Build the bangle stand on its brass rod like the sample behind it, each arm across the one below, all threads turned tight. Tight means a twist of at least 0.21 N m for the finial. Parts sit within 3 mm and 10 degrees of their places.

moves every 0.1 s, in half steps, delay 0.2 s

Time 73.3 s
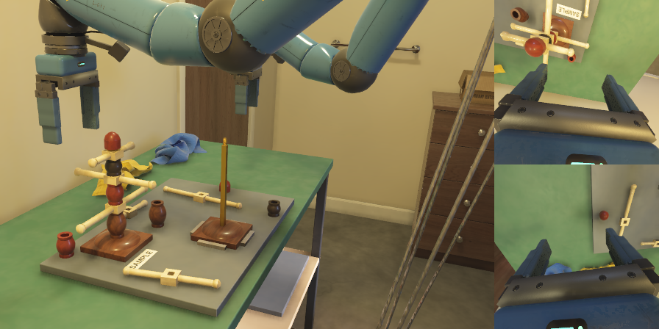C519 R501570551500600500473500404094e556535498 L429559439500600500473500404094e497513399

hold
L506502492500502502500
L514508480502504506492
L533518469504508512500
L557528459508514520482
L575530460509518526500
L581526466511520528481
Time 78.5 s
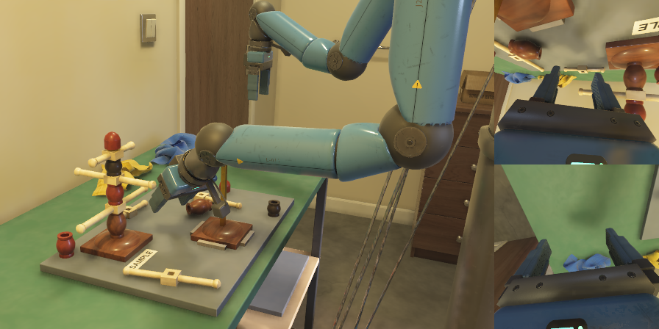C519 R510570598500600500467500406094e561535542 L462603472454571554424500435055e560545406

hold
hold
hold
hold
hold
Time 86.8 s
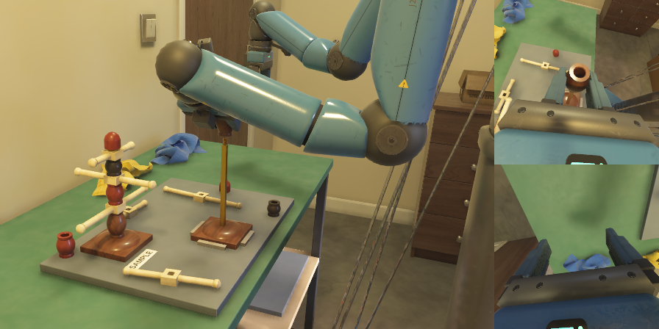C519 R510570598500600500467500406094e561535542 L492560473527555579594500467035e552545409

L500508500
L500516500
L502522500
L500526500
L500528500
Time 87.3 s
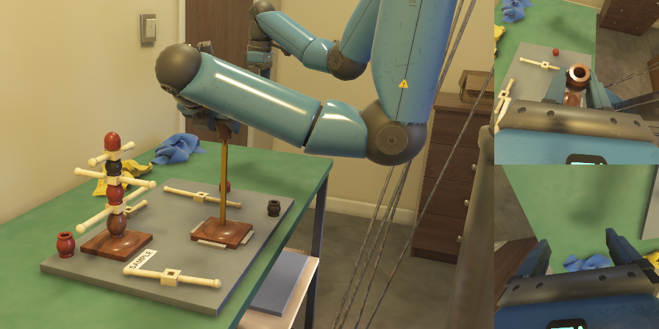C519 R510570598500600500467500406094e561535542 L492562473528556578594500467035e552545409

L500532500
L500550500
L502570500
L502582498
L500586498
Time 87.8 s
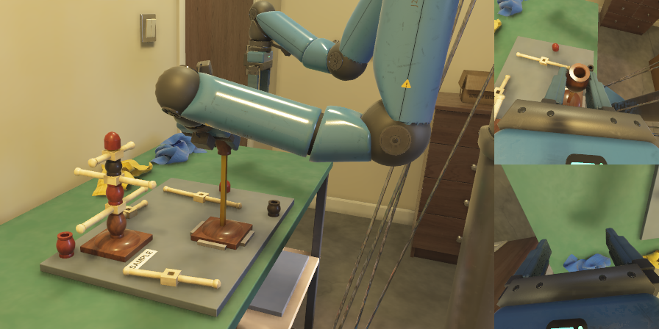C519 R510570598500600500467500406094e561535542 L492572473528556578594500467035e553545409

L500586500
L500586500
L500584500
L500578498
L500560498
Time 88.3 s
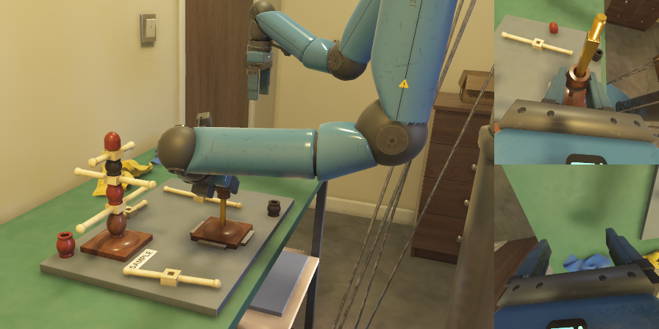C519 R510570598500600500467500406094e561535542 L492595473528555579594500467035e551545409

L500538500498500502517
L500516500
L500504500500500500500
hold
L500498500
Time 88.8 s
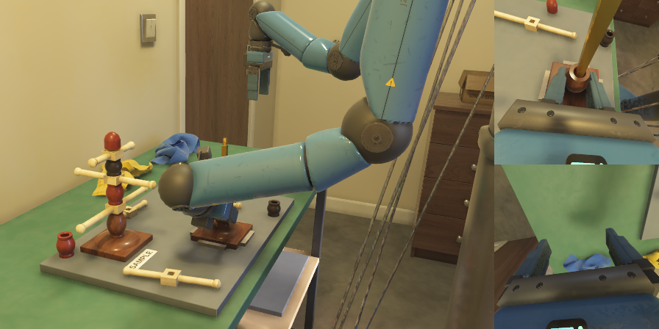C519 R510570598500600500467500406094e561535542 L492609473527556578594500467043e547545410

hold
hold
R498504486500500502500 L496494484
R495512466502500506500 L491490468
R491522440504502510500 L481494444
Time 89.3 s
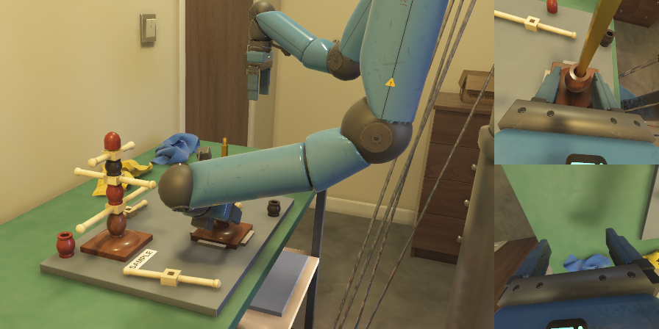C519 R510570598500600500467500406094e561535542 L492609473527556578594500467052e547545410

R488528420506502516491 L474500421
R484532408508502520500 L468504407
R482532404507504522480 L466506407
R482530404507504522500 L474508427
R482528404509504524483 L481506454
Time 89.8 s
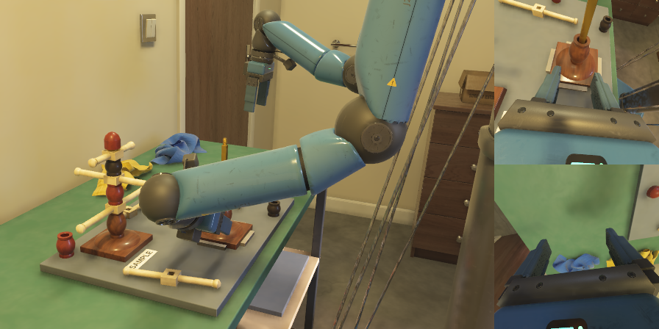C519 R507576581488599504466500406093e571541527 L486608456527556579594500467052e544544409

R478528403509502526500 L491502478
R476530407509502526489
R474532409509504526500 L502500500
R472534407509504528494
R470536407509502526500
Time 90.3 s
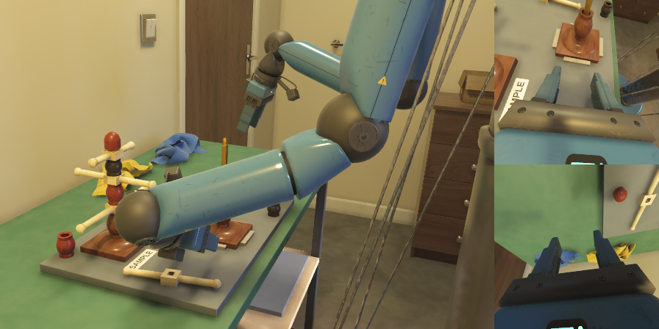C519 R501584554467593514462500407050e590545510 L482610445527556579594500467052e538544407

R470536409509502524500
R468538411509502524500
R468540411509502524500
R468540415510502520500
R466540421508502518500
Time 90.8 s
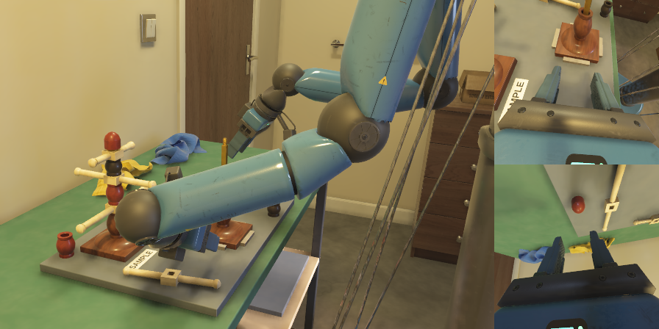C519 R493594529447581524459500409044e604544509 L482610445527556578594500467052e538544407

R469534443504502512500
R479524469502500506500
R488512488502500504500
hold
hold
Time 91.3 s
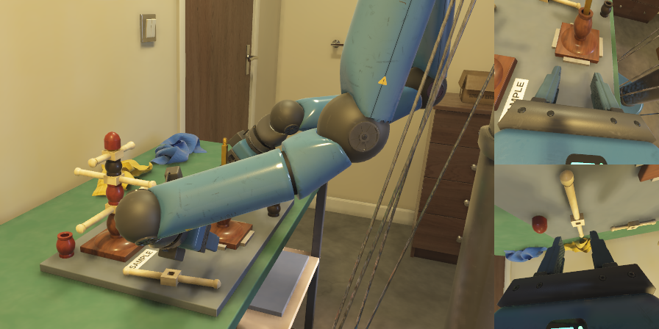C519 R485604512436571530458500409044e599545513 L482610445527556578594500467052e538544407

hold
hold
R494508504
R486518508
R474530513
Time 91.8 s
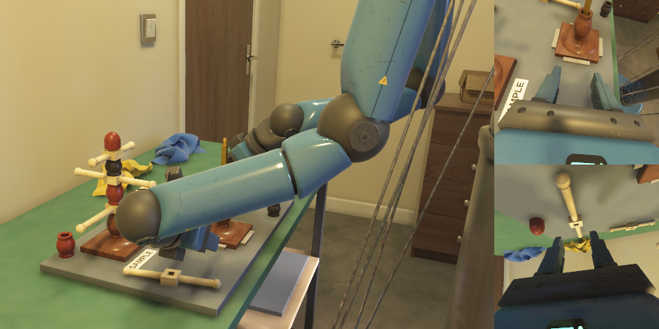C519 R485604512436570530457500409044e598545513 L482610445527556578594500467052e538544407

R466540517
R464540517
R468536515
R478526509
R486514506500500500460
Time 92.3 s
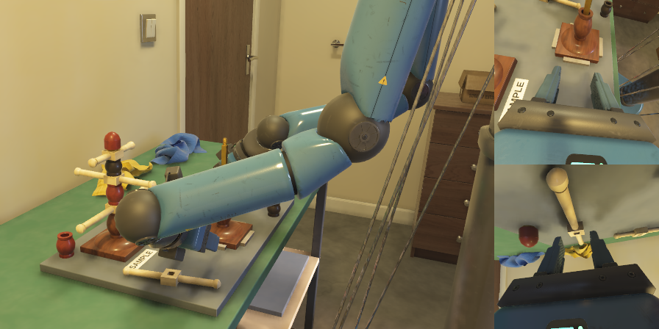C519 R478613515436570530457500409044e590545510 L482610445527556578594500467052e538544407

R494506504500500500460
R498502502500500500460
R500500500500500500460
R500500500
hold
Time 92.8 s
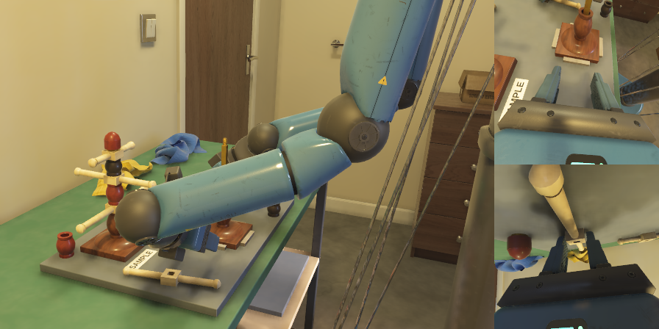C519 R474617517436571530457500410034e585545510 L482610445527556578594500467052e538544407

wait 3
R502486496500498500500
R504470492500494500500
R506454484500484500500
R509444476500472500500
R507442472500466500500
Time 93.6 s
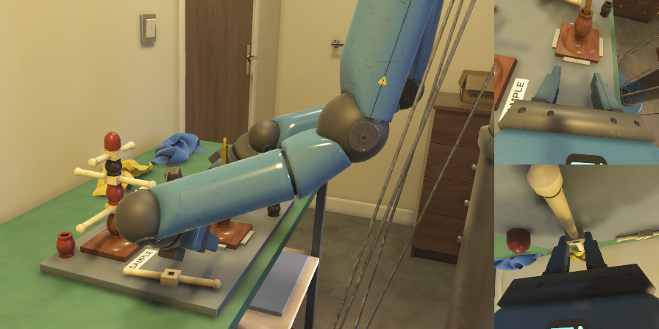C519 R474614516435571529459500409027e587545510 L482610445527556578594500467052e538544407

R507446470500464500500
R507452470500464500500
R505454472500464500500
R505456472500466500500
R507456472500464500500
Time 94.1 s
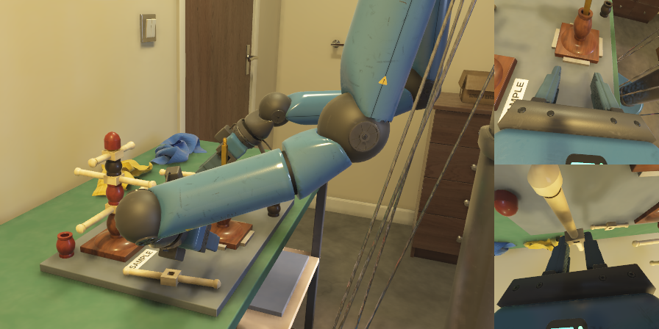C519 R476600510430571510485500401027e596545511 L482610445527556578594500467052e538544407

R507458472500464500500
R507460472500464500500
R507460474500464500500
R507458474500464500500
R509458472500464500500
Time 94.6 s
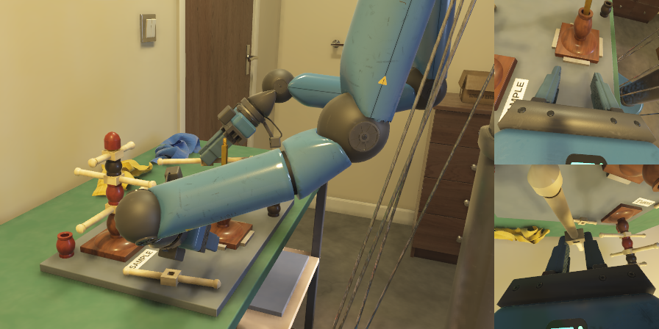C519 R478587501431571484522500402027e598545510 L482610445527556578594500467052e538544407

R511460472500464500500
R511462472500464500500
R511462470500464500500
R513464468500464500500
R515464466498464500500
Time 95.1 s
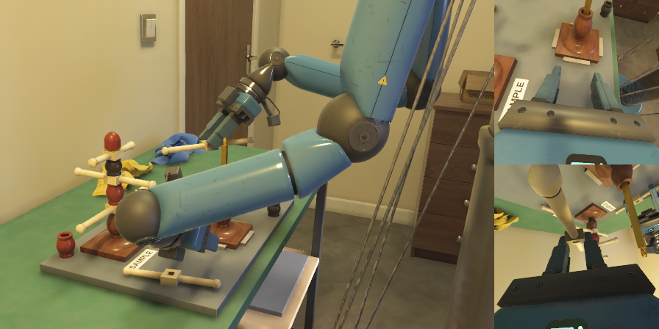C519 R481576494440571462554500416027e595545510 L482610445527556578594500467052e538544407

R515464464498464500500
R515464462500466500500
R517466456500466500500
R519470452500464500500
R521478448500466500500
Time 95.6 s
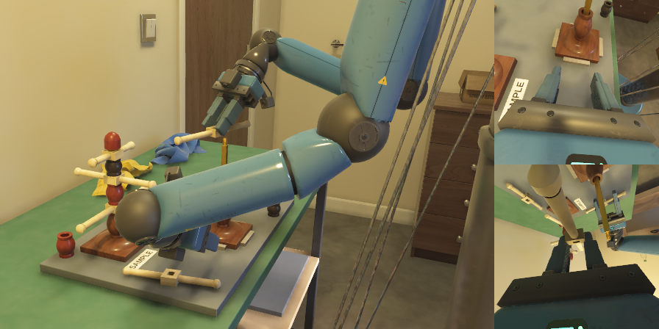C519 R485566484456571444579500438027e587545511 L482610445527556578594500467052e538544407

R521486448500470500500
R519496458500476500500
R513504472500484500500
R506504484
hold
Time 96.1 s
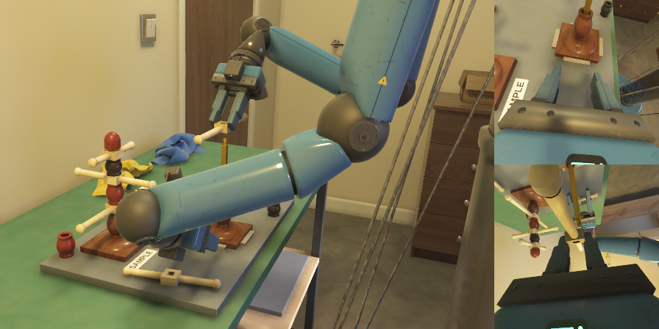C519 R490561471474571434593500464027e581545510 L482610445527556578594500467052e538544407

hold
hold
R500508502
R500518502
R500522500
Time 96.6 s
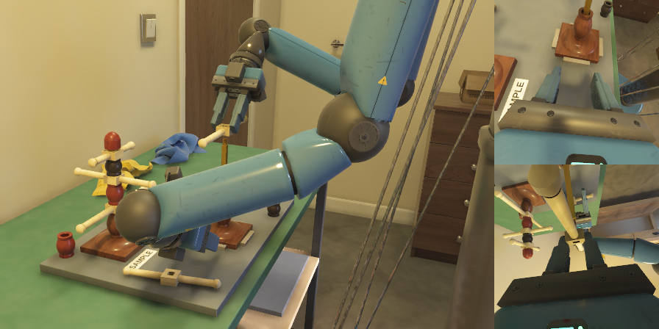C519 R490562469476571433594500467027e581545510 L482610445527556578594500467052e538544407

R500522500
R502524500
R502526500
R500540500
R500558500
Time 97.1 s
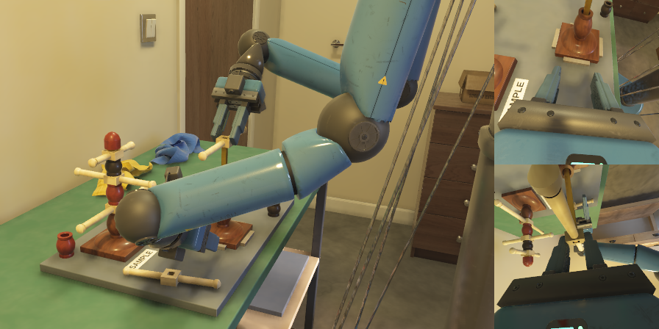C519 R491569469476571433594500467027e582545510 L482610445527556578594500467052e538544407

R500572500
R500580500
R502582502
R502576502
R500556500
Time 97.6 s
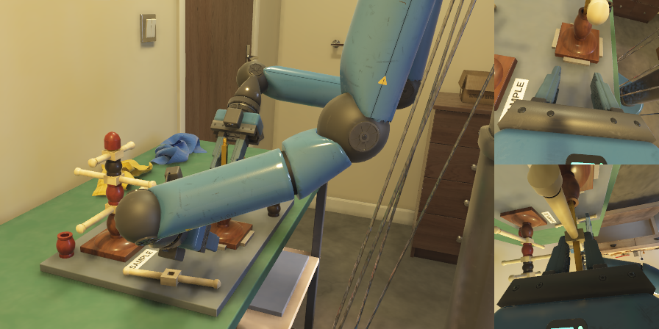C519 R490585469477571433594500467027e584545510 L482610445527556578594500467052e538544407

R500534500500500498515
R500514500
hold
hold
hold
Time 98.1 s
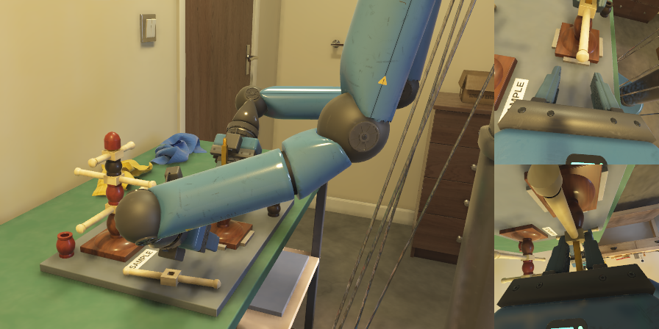C519 R491598469477570433594499467027e583545510 L482610445527556578594500467052e538544407

hold
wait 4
R500500500
hold
hold
R506492512500502502500 L496498494498506500500
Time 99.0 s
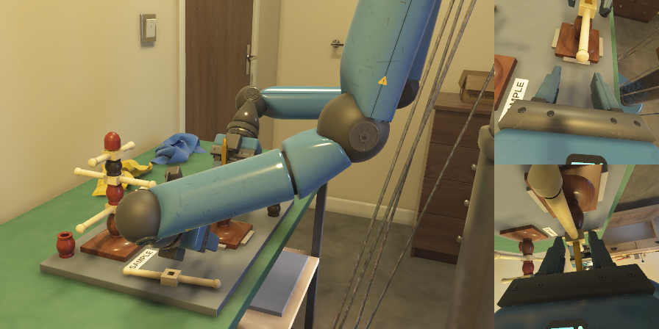C519 R491598469477571433594499467042e583545510 L482610445527556578594500467052e538544407

R511482526500504502500 L490498488494512502500
R517478540500514500500 L482496482490520506500
R519476552500524500500 L479496475486528508500
R523478561500530500500 L475494471484532508500
R523480563500534500500 L477494471484534508500
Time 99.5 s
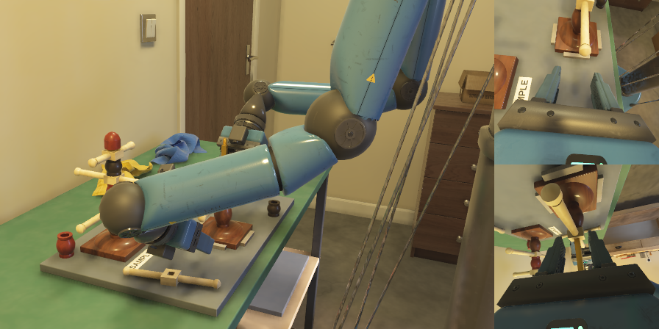C519 R493594476471571435591500460042e588545511 L479609442535561571590501456052e534543407

R523482561500536500500 L477494473486534510500
R523484561500538500500 L477494475486534512500
R523488559500538500500 L477494477488534512500
R525490559500536500500 L477494477488532514500
R527490561500536500500 L477492477488532514500
